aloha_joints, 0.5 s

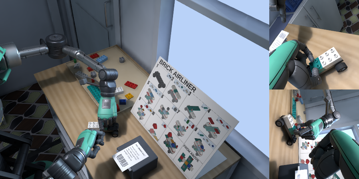R joints 50 60 -34 116 104 -45 -74, 534 -113 964, 61 35 -71, -14 93 34, 0, tips 21 44 80, 17 48 125, 6 44 75, -10 40 66, -22 39 60. L joints 93 35 -83 84 113 -68 -51, 531 38 877, -4 -1 -100, 7 100 -1, 8, tips 18 -31 106, 18 -62 108, 6 -45 63, -10 -43 56, -22 -42 51. Torso joints 186. Base. Camera 622 -628 1717, 4 72 -69, 100 -6 0
[1.627, 0.617, -1.453, 1.459, 1.979, -1.180, -0.892, 0.08, 0.018, -0.031, 0.106, 0.018, -0.062, 0.108, 0.006, -0.045, 0.063, -0.010, -0.043, 0.056, -0.022, -0.042, 0.051, 0.867, 1.052, -0.592, 2.024, 1.810, -0.777, -1.289, 0.00, 0.021, 0.044, 0.080, 0.017, 0.048, 0.125, 0.006, 0.044, 0.075, -0.010, 0.040, 0.066, -0.022, 0.039, 0.060, 0.186, 0.000, 0.000, 0.000]

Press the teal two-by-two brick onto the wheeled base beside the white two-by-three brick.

[1.648, 0.644, -1.434, 1.479, 1.982, -1.200, -0.871, 0.11, 0.018, -0.029, 0.106, 0.018, -0.064, 0.108, 0.006, -0.044, 0.066, -0.010, -0.041, 0.058, -0.022, -0.041, 0.053, 0.868, 1.052, -0.592, 2.024, 1.809, -0.777, -1.288, 0.00, 0.021, 0.044, 0.080, 0.017, 0.048, 0.125, 0.006, 0.044, 0.075, -0.010, 0.040, 0.066, -0.022, 0.039, 0.060, 0.186, 0.000, 0.000, 0.000]
